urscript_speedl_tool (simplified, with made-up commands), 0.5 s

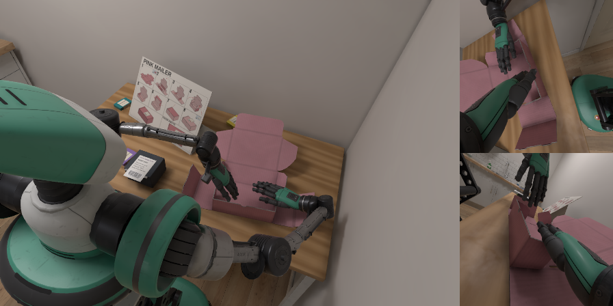R 212 928 555, -42 90 10, -72 -40 57, 28, tips 54 105 73, 27 144 97, 4 153 102, -17 145 97, -40 120 88. L -26 810 546, -45 89 0, -89 -45 0, 30, tips 55 -104 74, 27 -143 97, 4 -153 102, -17 -145 97, -40 -123 85. Base. Camera 937, 5 74 67, 100 -6 0

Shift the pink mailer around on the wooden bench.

right: speedl(in_tool([0.000, 0.000, 0.000, 0.00, 0.00, 0.00]), a=5)
right: rq_move(179)
right: set_thumb([-0.003, 0.000, 0.002])
right: set_index([0.000, 0.000, 0.000])
right: set_middle([0.000, 0.000, 0.000])
right: set_ring([0.000, 0.000, 0.000])
right: set_little([0.000, 0.000, 0.000])
left: speedl(in_tool([0.021, -0.141, 0.058, 0.00, 0.00, 0.00]), a=5)
left: rq_move(175)
left: set_thumb([0.000, 0.000, 0.000])
left: set_index([0.000, 0.000, 0.000])
left: set_middle([0.000, 0.000, 0.000])
left: set_ring([0.000, 0.000, 0.000])
left: set_little([0.000, 0.000, 0.000])
set_base([0.000, 0.000, 0.000])
